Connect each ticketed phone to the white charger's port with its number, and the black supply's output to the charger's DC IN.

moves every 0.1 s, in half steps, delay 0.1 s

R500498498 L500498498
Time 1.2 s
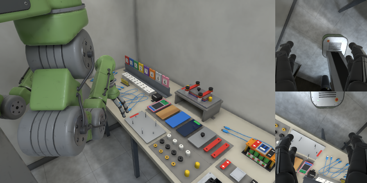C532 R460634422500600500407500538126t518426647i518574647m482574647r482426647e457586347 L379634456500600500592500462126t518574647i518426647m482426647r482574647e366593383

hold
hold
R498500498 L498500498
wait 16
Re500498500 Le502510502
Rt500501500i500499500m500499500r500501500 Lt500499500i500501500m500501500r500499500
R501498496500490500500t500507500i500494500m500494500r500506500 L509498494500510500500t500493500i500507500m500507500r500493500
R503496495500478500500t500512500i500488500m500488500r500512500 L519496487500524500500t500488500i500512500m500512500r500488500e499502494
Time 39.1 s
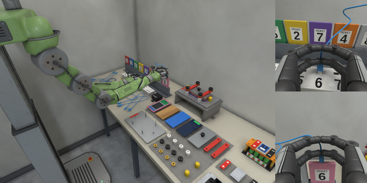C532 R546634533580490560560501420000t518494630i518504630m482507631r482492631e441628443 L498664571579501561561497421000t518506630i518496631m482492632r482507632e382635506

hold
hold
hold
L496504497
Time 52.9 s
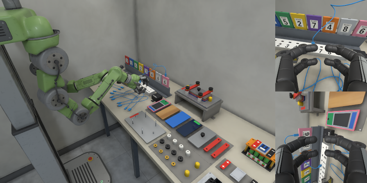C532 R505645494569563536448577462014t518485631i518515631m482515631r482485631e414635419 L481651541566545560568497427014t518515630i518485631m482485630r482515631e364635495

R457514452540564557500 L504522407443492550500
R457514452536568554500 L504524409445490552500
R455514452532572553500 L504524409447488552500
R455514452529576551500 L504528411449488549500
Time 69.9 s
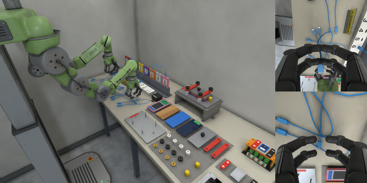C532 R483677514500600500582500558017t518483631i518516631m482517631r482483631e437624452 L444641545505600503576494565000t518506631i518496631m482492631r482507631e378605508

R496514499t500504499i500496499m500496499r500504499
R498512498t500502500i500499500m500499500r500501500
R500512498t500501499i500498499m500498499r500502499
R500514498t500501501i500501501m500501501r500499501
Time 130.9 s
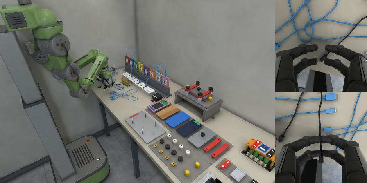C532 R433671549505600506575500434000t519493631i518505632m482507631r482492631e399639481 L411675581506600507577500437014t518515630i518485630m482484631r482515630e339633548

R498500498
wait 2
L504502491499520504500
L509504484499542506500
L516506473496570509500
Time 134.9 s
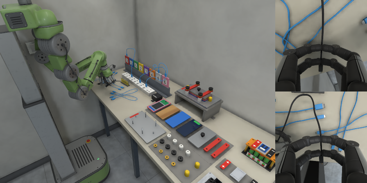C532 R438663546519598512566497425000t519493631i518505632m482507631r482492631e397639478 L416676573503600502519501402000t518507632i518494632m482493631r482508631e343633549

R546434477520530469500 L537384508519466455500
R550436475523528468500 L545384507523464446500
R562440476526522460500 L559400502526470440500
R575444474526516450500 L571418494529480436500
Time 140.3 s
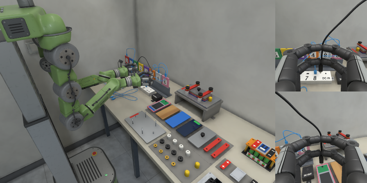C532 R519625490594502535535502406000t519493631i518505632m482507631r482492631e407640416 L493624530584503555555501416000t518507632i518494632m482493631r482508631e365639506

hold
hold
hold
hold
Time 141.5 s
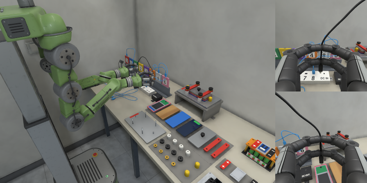C532 R519624490594502535535501406000t519493631i518505632m482507631r482492631e408640414 L493624529584503555555501416000t518507632i518494632m482493631r482508631e366639504

L500512512500520500500
L498520522500532500500
L497524526500540502500
L495518525500538500500
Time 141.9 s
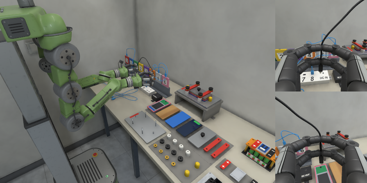C532 R519624490594502535535501406000t519493631i518505632m482507631r482492631e408640414 L494627531590503544544501410000t518507632i518494632m482493631r482508631e362639505

L496510520500526498500
L497508516500520498500
L498504508500512498500
hold
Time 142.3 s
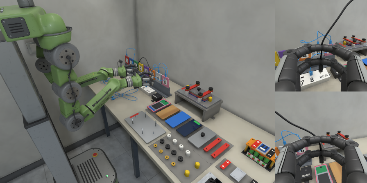C532 R519624490594502535535501406000t519493630i518504631m482507631r482492631e408640414 L494630535597503524524500403000t518507632i518494632m482493631r482508631e358637504

hold
hold
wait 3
L496498497
hold
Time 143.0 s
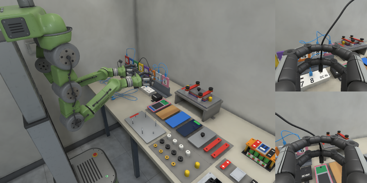C532 R519624490594502535535501406000t519493631i518505631m482507631r482492631e408640414 L494630535597503522522500402000t518507632i518494632m482493631r482508631e358637504

hold
hold
hold
L498500498500502500500e500492500
Re500500500 L499500494e500490500
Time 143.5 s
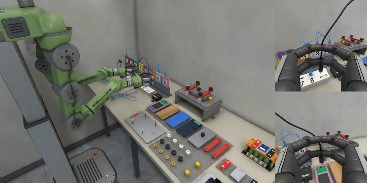C532 R519624490594502535535501406000t519493631i518505631m482507631r482492631e408640414 L494630535598503522522500402000t518507632i518494632m482493631r482508631e358637504

L500500490500504500500e500492500
L501500486500506500500e500496500
Re500498500 L503496484500508498500e502490500
Re500502500 L504498480500510500500e500484500
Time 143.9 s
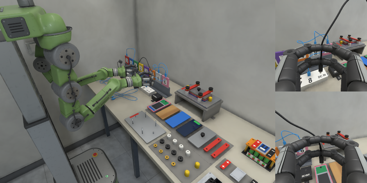C532 R519624490594502535535501406000t519493631i518505631m482507631r482492631e408640414 L494630533598503519519500402000t518507632i518494632m482493631r482508631e358636504

Re500504502 L502496480500510500500e500478500
Re498502500 L502492482500508500500e500472500
Re500500500 L498492487500506500500e500466500
Re500500498 L500490490e500460500
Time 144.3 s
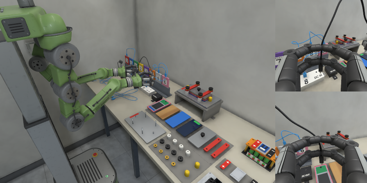C532 R519624490594502535535501406000t519493631i518505631m482507631r482492631e408640414 L495630530599503513513500401000t518507632i518494632m482493631r482508631e358631504

Re500500500 L499490496e502454500
Re500500500 L498490500e502452500
Re500500500 L497490504500498498500e502454500
Re500500500 L496492507500496498500e502460500
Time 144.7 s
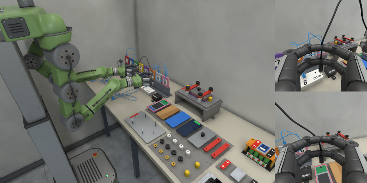C532 R519624490594502535535501406000t519493631i518505631m482507631r482492631e408640414 L495628529599503512512500401000t518507632i518494632m482493631r482508631e358622504

L496496509500494500500e502472500
Re500498500 L496498511500494500500e502480500
L496498511500494500500e502488500
L495504513500492500500e500496500
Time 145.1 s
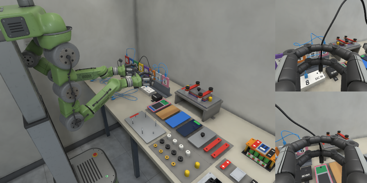C532 R519624490594502535535501406000t519493631i518505631m482507631r482492631e408639414 L495628531599503516516500401000t518507632i518494632m482493631r482508631e358616504

L496504511502492500500e500500500
L494506509502494500500e500504500
L494504507500496500500e500506500
L494506507500496500500e500506500
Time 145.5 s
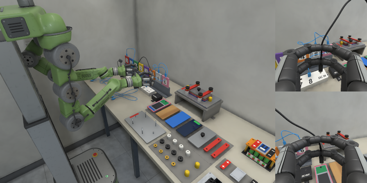C532 R519624490594502535535501406000t519493631i518505631m482507631r482492631e408640414 L494629534598503520520501402000t518507632i518494632m482493631r482508631e358615504

L497506505
L497504504500498500500
hold
hold
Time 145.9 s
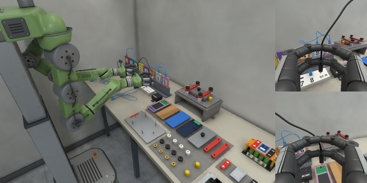C532 R519624490594502535535501406000t519493631i518505631m482507631r482492631e408640414 L494630535597503522522500402000t518507632i518494632m482493631r482508631e358617504

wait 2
R507498506 L506494499501490496500
R518498514502500498500 L516488499501480494500
R529498520503500496500 L531486500502466492500
R534500523 L542490502502456492500
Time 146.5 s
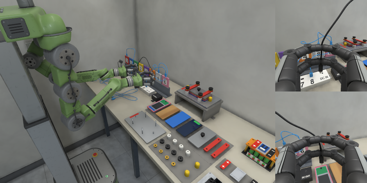C532 R521624491594501535535501406000t519493631i518505631m482507631r482492631e410640416 L495629535596501528528500404000t518507632i518494632m482493631r482508631e359622504

R532500523501500496500 L555510503502460490500
R525498517 L558538504502470492500
R513498509502500498500 L558570506501484496500
L554588505
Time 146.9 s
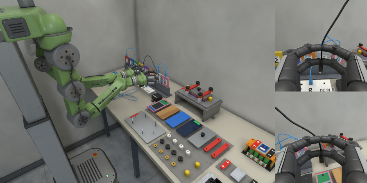C532 R527624496594499535535501406000t519493631i518505631m482507631r482492631e415641421 L505632537585495552552499415000t518507631i518494632m482493631r482508631e375630505

L544592507500498500500
L531582506
L519568506
L509554504
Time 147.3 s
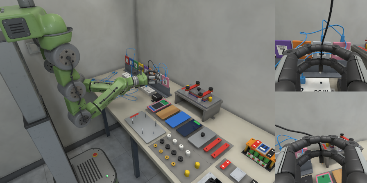C532 R528624496594498535535502406000t519493631i518505631m482507631r482492631e415641422 L515649538583494555555499417000t518507631i518494632m482493631r482508631e389632504

L502536502
L500522500
L498510500
hold
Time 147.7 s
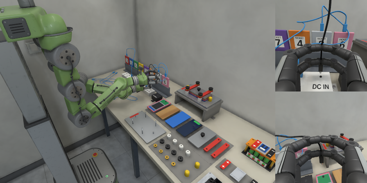C532 R528624496594498535535502406000t519493631i518505631m482507631r482492631e415641422 L517658539583494555555499416000t518507631i518494632m482493631r482508631e393632504

hold
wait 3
L498498502
hold
hold
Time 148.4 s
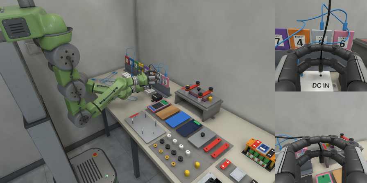C532 R528624496594498535535502406000t519493631i518505631m482507631r482492631e415641422 L517658539583494555555499416000t518507631i518494632m482493631r482508631e393632505

hold
L502502500
L504506501
L505512503
L505516503
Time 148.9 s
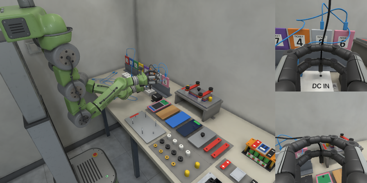C532 R528624496594498535535502406000t519493631i518505631m482507631r482492631e415641422 L518659539583494555555499416000t518507631i518494632m482493631r482508631e394631505

L504514501
L500514500500502502500
L498510500
L498506500
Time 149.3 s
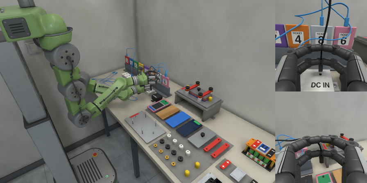C532 R528624496594498535535502406000t519493631i518505631m482507631r482492631e415641422 L519662539584495555555499416000t518507631i518494632m482493631r482508631e397631505

hold
hold
hold
L496504499498500500500
L493510496
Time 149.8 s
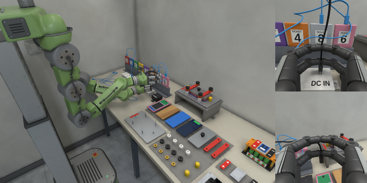C532 R528624496594498535535502406000t519493631i518505631m482507631r482492631e415641422 L519663539584495554554499416000t518507631i518494632m482493631r482508631e397631505

L493518496
L493524496
R498500502 L492528498500500500500
L494526499
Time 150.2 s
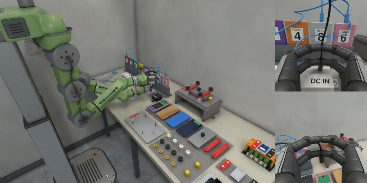C532 R528624496594498535535502406000t519493631i518505631m482507631r482492631e415641422 L518665539584495554554498416000t518507631i518494632m482493631r482507631e399631505

L494524499
hold
L492520498i500515490
L494514499
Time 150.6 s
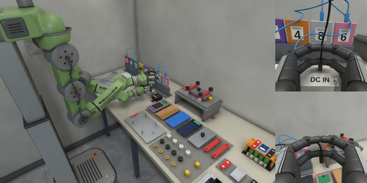C532 R527624496594498535535502406000t519493631i518505631m482507631r482492631e415641422 L518666539584493554554498416000t518507631i518494632m482492632r482507631e400630505

L494504501
L496494501
L496492499
L496492499
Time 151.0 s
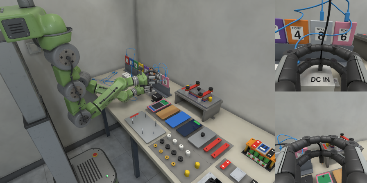C532 R528624496594498535535502406000t519493631i518505631m482507631r482492631e415641422 L518666539584495554554498416000t518507632i518494632m482492632r482507631e398631505

hold
hold
hold
hold
